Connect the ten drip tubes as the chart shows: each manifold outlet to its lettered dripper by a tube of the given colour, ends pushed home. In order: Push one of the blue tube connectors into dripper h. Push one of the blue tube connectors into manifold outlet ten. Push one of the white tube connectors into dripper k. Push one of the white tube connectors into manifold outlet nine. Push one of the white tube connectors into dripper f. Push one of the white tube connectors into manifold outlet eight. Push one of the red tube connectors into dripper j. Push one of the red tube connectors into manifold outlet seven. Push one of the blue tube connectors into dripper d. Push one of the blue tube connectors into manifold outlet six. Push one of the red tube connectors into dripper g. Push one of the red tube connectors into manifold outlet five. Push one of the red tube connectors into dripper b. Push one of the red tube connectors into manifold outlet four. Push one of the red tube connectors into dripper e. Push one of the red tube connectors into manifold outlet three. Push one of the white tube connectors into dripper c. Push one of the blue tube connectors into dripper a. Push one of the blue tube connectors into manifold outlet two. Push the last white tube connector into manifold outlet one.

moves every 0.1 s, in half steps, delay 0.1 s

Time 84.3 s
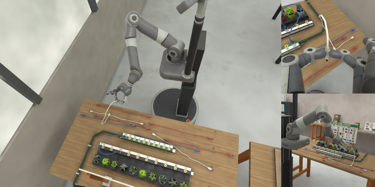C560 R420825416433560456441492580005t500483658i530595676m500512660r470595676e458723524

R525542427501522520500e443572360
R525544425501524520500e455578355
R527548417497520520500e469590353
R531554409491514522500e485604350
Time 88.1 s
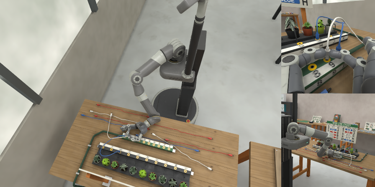C560 R438872358419506442442500581006t500483658i530595676m500512660r470595676e460793453

R498500500t500496500m500504500
R498500500502502498500t500492500i500509496m500509500r500509496
R498498500506508490500t500494500i500519490m500507500r500519490
R498496498511518482500t500497500i500522486r500522486
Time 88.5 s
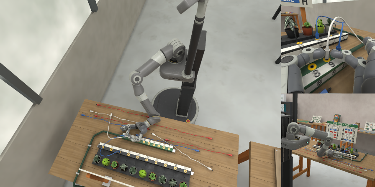C560 R438872358419507442442500581015t500479658i530597676m500517660r470596676e460792453

R500498496517524473500i500518487r500518487
R500500496519528465500t500501500i500511491r500511491
R498498498517532461500i500507494r500507494
R496498498517534459500i500504496r500504496
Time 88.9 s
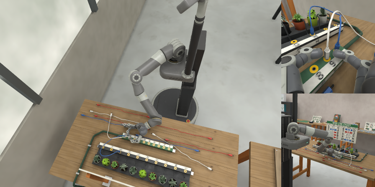C560 R437872358414532462459500591022t500476658i530621660m500521660r470621660e460787451

R498500496515532457500i500503498r500503498
R498500498511530460500t500504500m500495500
R498500500507526466500t500505500
R498500500505520472500m500495500
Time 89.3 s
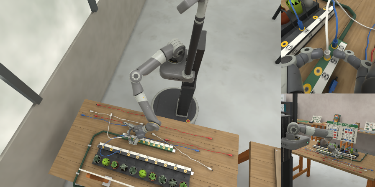C560 R437873358420558484480500598020t500477658i530625656m500521660r470625656e461785450

R500500500503512484500t500501500m500494500
Rt500498500m500495500
Rt500499499m500499499
R498500500t500506496i500498501m500491494r500499501
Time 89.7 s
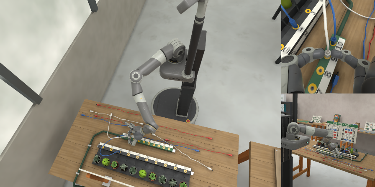C560 R437873358427568493490499599012t500479658i530624657m500514661r470624658e461785449

Rt500513493i500495504m500482488r500495504
Rt500517491i500492507m500476484r500491507
Rt500515492i500493505r500492506
Rt500515492i500494504m500476485r500492506
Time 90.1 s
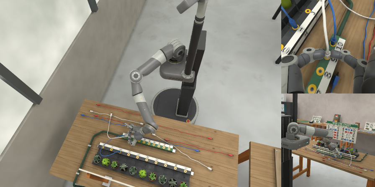C560 R437874358427568493490499599007t500482656i530615665m500513659r470617663e461785449

Ri500495504r500492505
Ri500492505r500492505
Rr500492505
R500496500m500475484r500492505
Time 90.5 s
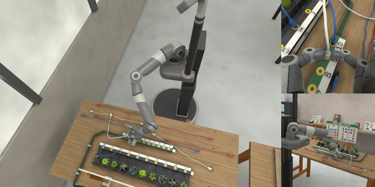C560 R437874358427568493490499599007t500483657i530609669m500513659r470609669e461785448

R500488500i500496502r500492505
R500470502498496498500i500495502r500493504
R500448502496492498500
R500428504496488496500i500495502e473458535
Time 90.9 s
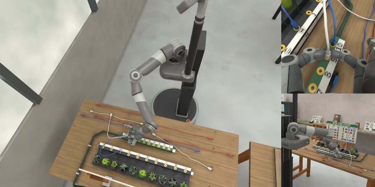C560 R437869358428568491488501599007t500483657i530601674m500513659r470599675e459780451

R500408502496482496500i500495502r500498500e466448553
R498390502494478496500e464438561
R498378504494474496500r500498501e468432567
R498374504492474496500e473430573
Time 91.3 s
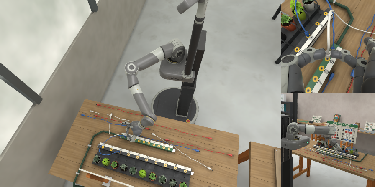C560 R437851358431569479476504597007t500483657i530596675m500513659r470596676e453771460

R496378502492474496500e477438577
R482392497494474498500e482456569
R466410491496476500500e488472554
R441436482498480500500e491488540
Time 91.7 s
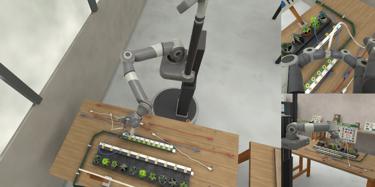C560 R435825358438569462457510590007t500483657i530595676m500513659r470595676e448758476

R419458475500484502500e495504520
R399480467502488506500e496520506
R385494464502490506500e500524486
R381502462504490508500e503526474
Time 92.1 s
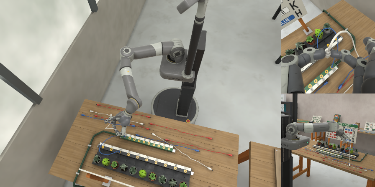C560 R415814351442568455445508583007t500483657i530595676m500513659r470595677e447759479

R381504462504490508500e507526464
R389512466502492508500e509530464
R403526469502492508500e511536460
R427550477502494506500e511544462
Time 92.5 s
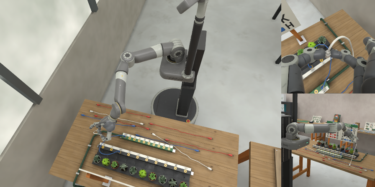C560 R393815343442567454440502580007t500483657i530595676m500513659r470595677e448763473

R449576484500496504500
R474600493
R490618498e508564488
R498626500e510568486
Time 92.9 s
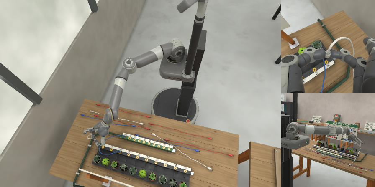C560 R381830339442567453437500577007t500483657i530595676m500513659r470595677e451773466

R502626500e513566482
R504612502e516558485
R504598502e517552483
R502576502e515542481
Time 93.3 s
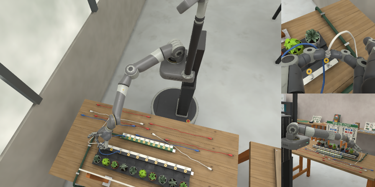C560 R381858339442566453437500577007t500483657i530595676m500513659r470595677e455789461

R502556502
R502534502
R502518502
R502508502
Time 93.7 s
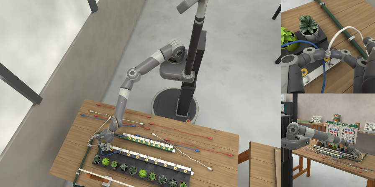C560 R381869339442566453437500577007t500483657i530595676m500513659r470595677e457793459

hold
R500500500
hold
hold
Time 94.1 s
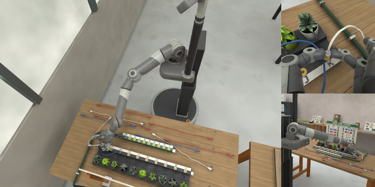C560 R381870339442566453437500577007t500483657i530595676m500513659r470595677e457794459

R500504500
R500508500
R500510500
R500510500
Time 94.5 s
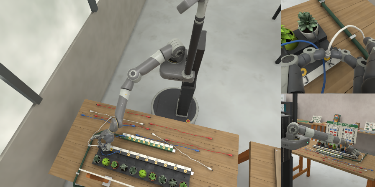C560 R381871339442566453437500577007t500483657i530595676m500513659r470595677e457794459

R500512500
R502512500
hold
hold
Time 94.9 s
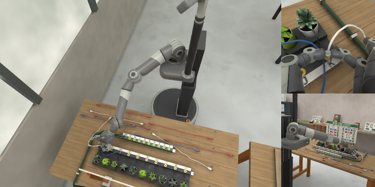C560 R381873339442566453437500577007t500483657i530595676m500513659r470595677e458795458

R500504502
hold
hold
R500506500
R500510500
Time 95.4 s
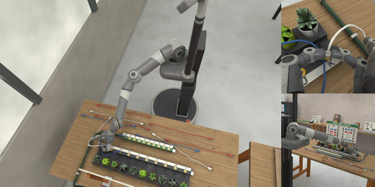C560 R381873339442566453437500578007t500483657i530595676m500513659r470595677e458795458

R500514502
R500518502
R500518502
R500522502
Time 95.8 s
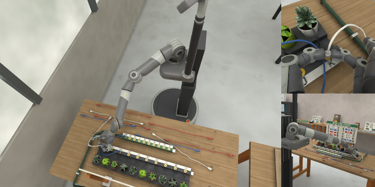C560 R381874339442566452437500577007t500483656i530595676m500513659r470595677e458796457

R500524502
R500526502
R500524502
hold
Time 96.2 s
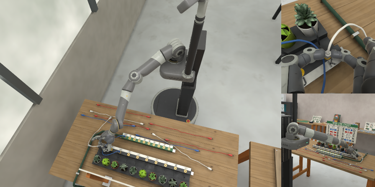C560 R381875339442566452437500577007t500483656i530595676m500513659r470595677e459797457

hold
R498510502t500514493i500502499m500477486r500502498
R500500502t500506497i500513493m500489493r500514492
R498498502t500497501i500521488m500503500r500520489
R498500502t500494502i500523486m500508501r500522486
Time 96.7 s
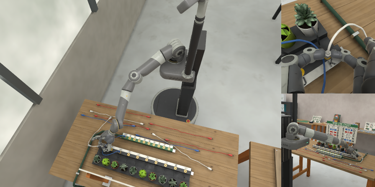C560 R381875339442566453437500578008t500482656i530603672m500514659r470603672e458796457

Rt500494501i500518487m500509501r500515489
Rt500494501m500507501r500506495
Rt500497500m500502500r500505496
Rt500499500r500505496
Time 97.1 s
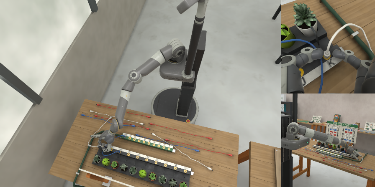C560 R381875339442566453437500578023t500476657i530624658m500522660r470619662e458796457

Rt500501500r500505496
R500498500r500504496
R500492500
R502480502
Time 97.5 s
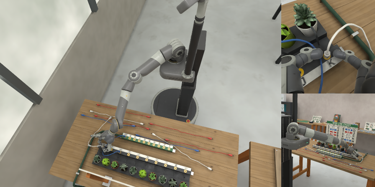C560 R381875339442566453437500578023t500476657i530624657m500522660r470623658e458796457

R506462506502500500500e485484517
R510442508504500498500e481472525
R512418510506498496500e475452525
R512400510508498494500e477438523
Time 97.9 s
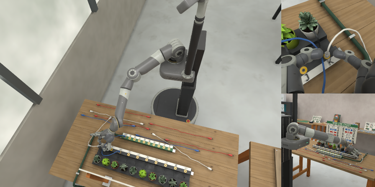C560 R382865341442567454437499577022t500477657i530624657m500522660r470625657e454789463

R510384510510498492500e483432519
R508378508512496490500e488432508
R507392518512496490500
R505412532512498490500
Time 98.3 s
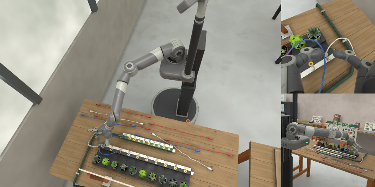C560 R384843343446572457435497576022t500477657i530625657m500522660r470625656e451778465

R502438558512498490500t500502500i500498501m500497499r500498502
R505464582512496488500t500499500i500500499m500499500r500500501
R506492606512496486500t500502500i500499501m500496499r500498502e475484583
R506510616513498484500t500500501i500502499m500500501r500500499e479496587
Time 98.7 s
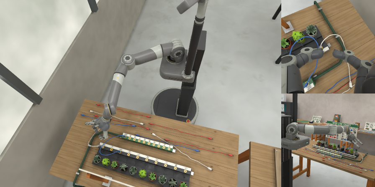C560 R386829357453580463433496574020t500477657i530623658m500520660r470625657e446767481

R506530616517498479500e487496575
R506544608521498475500r500504496e492504550
R503560596523498471500m500501500r500503497
R503576586525498469500r500503497
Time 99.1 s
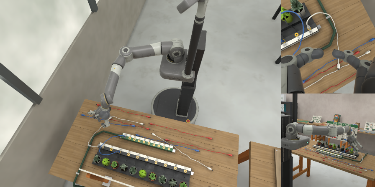C560 R387835380464589471432496573020t500477658i530625657m500520660r470620661e444767493

R503592578527498469500
R502598570525500469500r500503497e503546476
R502600562523500471500r500503497e507554470
R502596556519500475500r500503497e507550466
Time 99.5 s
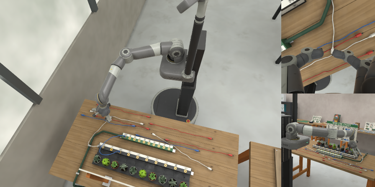C560 R388857399488599490430499572020t500477658i530625657m500521660r470618663e444777491

R503582540515500483500r500503497e509542470
R503566528510500490500
R500546514506500494500
R500530506
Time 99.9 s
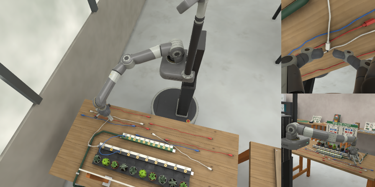C560 R389874407500600499430500572020t500477658i530625657m500521660r470616665e446785485

R500512500r500506495
hold
hold
Rr500505496
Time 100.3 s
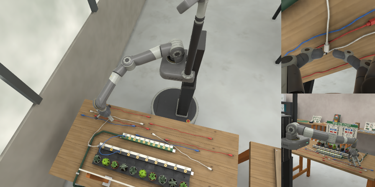C560 R388876408500600500430500572020t500477658i530625657m500521660r470618663e446786485

R502502500r500505496
R504512502r500505496
R504524502500498500500r500504496
R504534502
